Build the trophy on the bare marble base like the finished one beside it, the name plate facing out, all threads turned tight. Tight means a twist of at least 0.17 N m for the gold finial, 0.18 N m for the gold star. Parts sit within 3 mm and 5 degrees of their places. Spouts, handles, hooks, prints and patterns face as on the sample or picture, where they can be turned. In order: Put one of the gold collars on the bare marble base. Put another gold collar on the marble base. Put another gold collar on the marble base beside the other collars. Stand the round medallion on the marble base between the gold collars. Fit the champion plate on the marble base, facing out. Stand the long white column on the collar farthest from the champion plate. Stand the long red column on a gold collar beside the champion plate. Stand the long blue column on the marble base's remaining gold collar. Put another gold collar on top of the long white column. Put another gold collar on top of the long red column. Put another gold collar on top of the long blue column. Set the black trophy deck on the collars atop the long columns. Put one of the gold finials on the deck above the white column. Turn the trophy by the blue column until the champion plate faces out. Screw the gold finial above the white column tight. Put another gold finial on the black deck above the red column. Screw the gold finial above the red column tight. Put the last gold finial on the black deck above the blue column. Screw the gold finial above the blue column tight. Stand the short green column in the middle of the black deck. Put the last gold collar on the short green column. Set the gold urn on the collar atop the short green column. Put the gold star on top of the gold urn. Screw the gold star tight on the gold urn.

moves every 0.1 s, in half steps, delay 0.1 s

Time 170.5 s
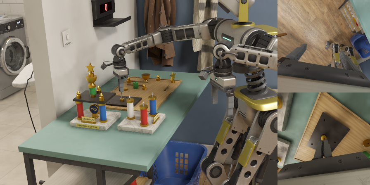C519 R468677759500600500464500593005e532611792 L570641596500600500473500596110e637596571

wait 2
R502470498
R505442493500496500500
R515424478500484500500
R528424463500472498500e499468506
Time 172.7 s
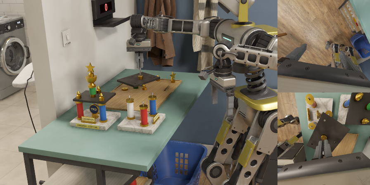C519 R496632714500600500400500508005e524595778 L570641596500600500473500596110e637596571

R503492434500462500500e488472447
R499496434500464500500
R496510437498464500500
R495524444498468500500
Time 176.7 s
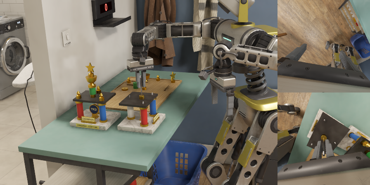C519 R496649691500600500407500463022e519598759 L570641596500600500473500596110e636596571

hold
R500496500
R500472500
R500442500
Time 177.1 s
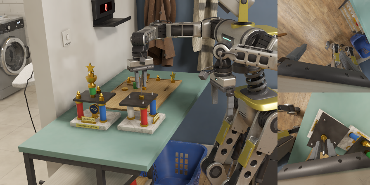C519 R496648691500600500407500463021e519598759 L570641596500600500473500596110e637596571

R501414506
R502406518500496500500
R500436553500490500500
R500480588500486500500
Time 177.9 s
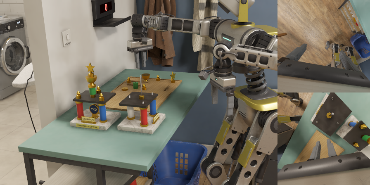C519 R496633716500600500413500450021e524592778 L570641596500600500473500596110e637596571

R502534606500482498500
R502534606502482500500
R502534606502482500500
R502534606500482500500
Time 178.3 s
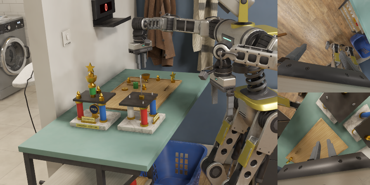C519 R497640739500600500421500439021e534597797 L570641596500600500473500596110e637596571

R502534606500482500500
R502534606500482500514
R500534607500484500500
R500534607500484500500
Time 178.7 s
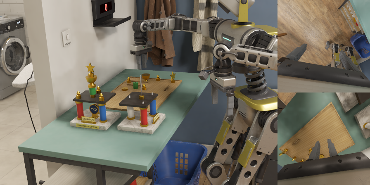C519 R497648763500600499430500429036e548599811 L570641596500600500473500596110e637596571

R501534604502482500500
R501534604502482500500
R502534606500482500500
R502536606500482500500
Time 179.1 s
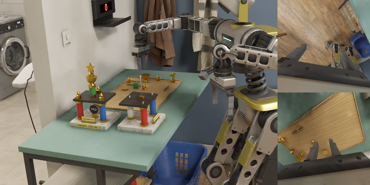C519 R497655786500600500440500420035e560600818 L570641596500600500473500596110e637596571

R500542598500482502500
R499552586502484502500
R500566564502488500500
R501574541
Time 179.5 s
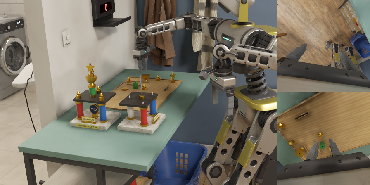C519 R497666806500600500450500413035e567599821 L570641596500600500473500596110e637596571

R500562518500496500500
R501546506
R500532500
R500522500
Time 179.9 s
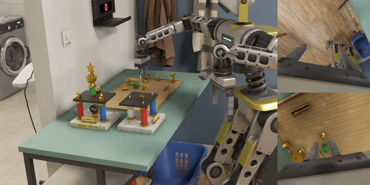C519 R498678810500600500452500412035e566601820 L570641596500600500473500596110e637596571

R500512500
hold
hold
hold
R502518500
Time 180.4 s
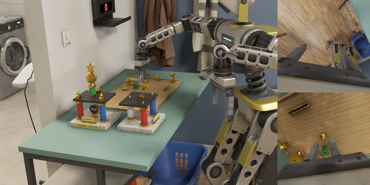C519 R498680810500600500452500412035e565602820 L570641596500600500473500596110e637596571

R504538499
R502548500
R500544500
R500534502e489500496
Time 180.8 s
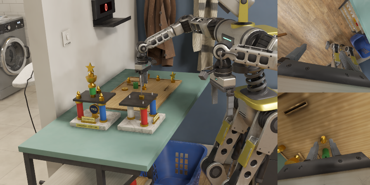C519 R498687810500600500452500412035e563603819 L570641596500600500473500596110e637596571

R500522500
R498510500500502502500
R502504500
hold
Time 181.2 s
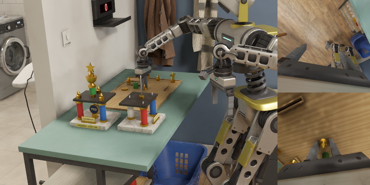C519 R498692810500600500452500412035e561604818 L570641596500600500473500596110e637596571

R500498500500500500464
hold
hold
hold
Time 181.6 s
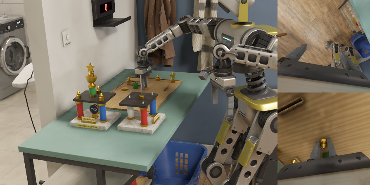C519 R498692810500600500451500413023e561604818 L570641596500600500473500596110e637596571

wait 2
R500474498
R498448492
R496436466500498500500
R492440436
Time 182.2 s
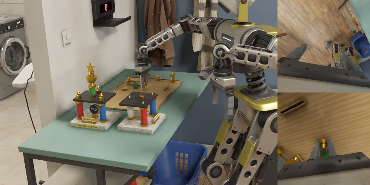C519 R498687809500600500451500413023e563602819 L570641596500600500473500596110e637596571

R487450417500496498500
R486462405
R485470399500496500500
R485470399
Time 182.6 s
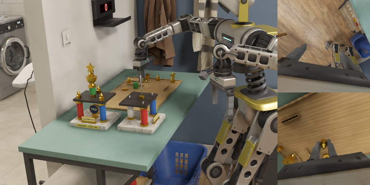C519 R496676792500600500453500411023e560602818 L570641596500600500473500596110e637596571

R485470401500496500500
R485470401
R485470401498496500500e446498461
R485470399498496500500e445492457
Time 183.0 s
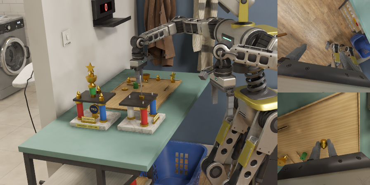C519 R492669771500600501456501410023e550603812 L570641596500600500473500596110e637596571

R485470401500496500500e446496453
R487470400500496500500
R487468400
R485468401498496500500
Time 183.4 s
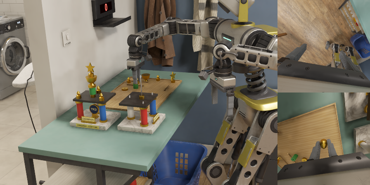C519 R489662749500600500459500409023e538602802 L570641596500600500473500596110e637596571

R485468401
R485470401500496500500
R485470401500496500500
R485470401500496500500
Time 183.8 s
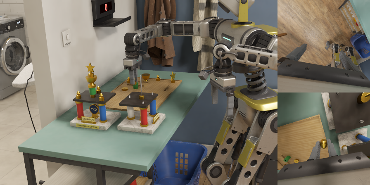C519 R486656727500600500461500408023e528601786 L570641596500600500473500596110e637596571

R485470401
R486472403500496500500
R489492416
R491514434
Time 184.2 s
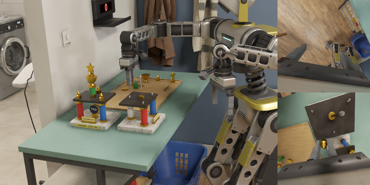C519 R483649706500600500463500407023e520599767 L570641596500600500473500596110e637596571

R493530463
R497534486498498500500
R500530500
R500520502
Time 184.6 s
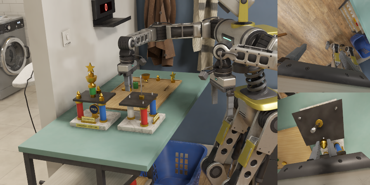C519 R482654696500600500464500407023e519601758 L570641596500600500473500596110e637596571

R500510500
R500504500
hold
hold
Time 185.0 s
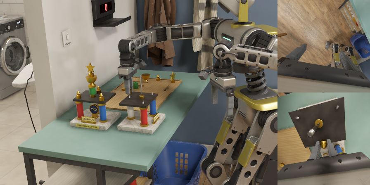C519 R482657696500600500465500406023e519602758 L570641596500600500473500596110e637596571

hold
R500506500
R502512500
R502514500
R500512500
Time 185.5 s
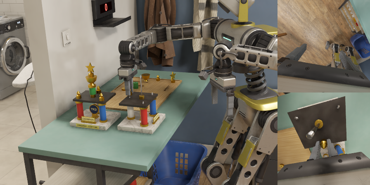C519 R482659696500600500465500406023e519603758 L570641596500600500473500596110e637596571

R498512500
R500510500
R500506500
hold
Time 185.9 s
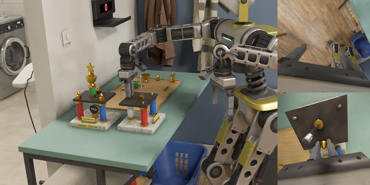C519 R482661696500600500465500406023e519604758 L570641596500600500473500596110e637596571

hold
R500504500500542500500
R500504500500586500500
R500504500500602500500
R500504500500602500500e497496497
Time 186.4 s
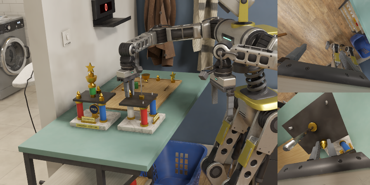C519 R482661696500600500431500428023e519604758 L570641596500600500473500596110e637596571

R500504500500602500500
R500504500500604500500
R500504500500604500500
R500504498500604500500
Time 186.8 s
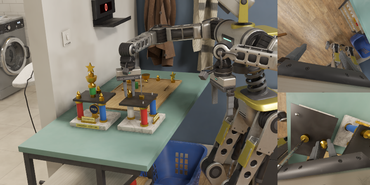C519 R482661696500600500400500495023e519604758 L570641596500600500473500596110e636597571

R500504498502606500500
R501508504509610496500
R501510506513612495500
R498516509515614493500
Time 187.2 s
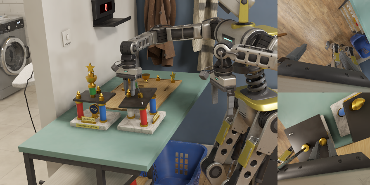C519 R483659695498600493421503561023e519605761 L570640596500600500473500596110e636597571

R488520521516616490500
R486522530523616491500
R486524536526616490500 L495500503
R496524530521612483500
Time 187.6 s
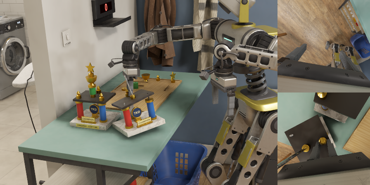C519 R482658693494599490486509599023e520605762 L570641596500600500473500596110e637597571

R497522533517614478500
R497526540519618477500
R495530542517618478500
R496532538514614478500
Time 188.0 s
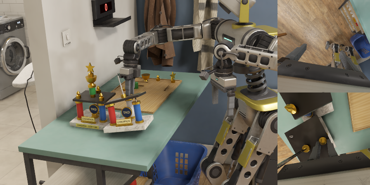C519 R482657692492599494557510582023e519605760 L570641596500600500473500596110e636596571

R499532533507608478500 L498500500
R499536531503600479500
R500544525497578478500
R497544523495558479510
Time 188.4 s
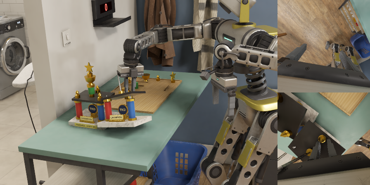C519 R482656693490600502593508536022e519604757 L571641595500600500473499596110e637597571

R499548523493538477500 L493498504
R498550519
hold
L492500502
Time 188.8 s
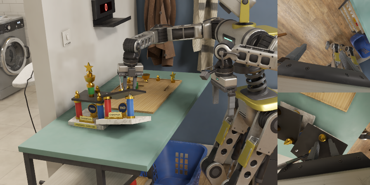C519 R482655694491599504597508521031e519604757 L571641596500600500473500596110e636597571

hold
hold
hold
hold
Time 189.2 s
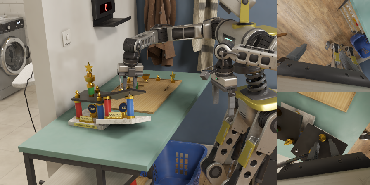C519 R482655694491599505598508521032e519604756 L571641596499600500473500596110e636597571

hold
hold
R499548515489510480500
R499544513490510482500
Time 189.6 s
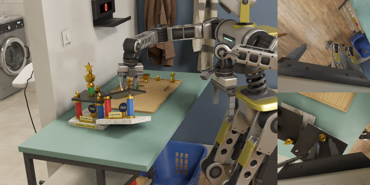C519 R482655694490599505597508521032e519604756 L571641596500600500473500596110e636597571

R499540513492508483500
R498534511493508485500
R498530511493508485500
R498524509493506487500
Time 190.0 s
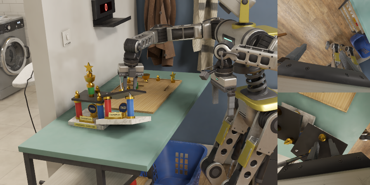C519 R482655694490599506597509521032e519604756 L570641596500600500473500596110e636597571

R498520509493506489500
R497514507494506491500
R496510509494506493500
R495506507495504495500
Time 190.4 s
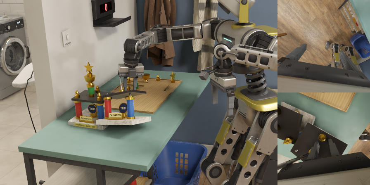C519 R482655694490599506597509522032e519603756 L570641596500600500473500596110e636597571

R495504507
R495502507497504497500
R496502509
R496502509495506497500
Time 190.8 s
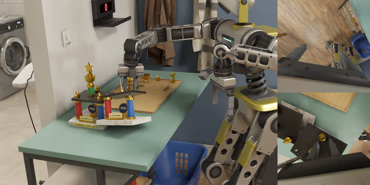C519 R482655693490599507597508523032e519603755 L570641596500600500473500596110e636597571

hold
hold
hold
R495502505498504498500
R494500499500502498500
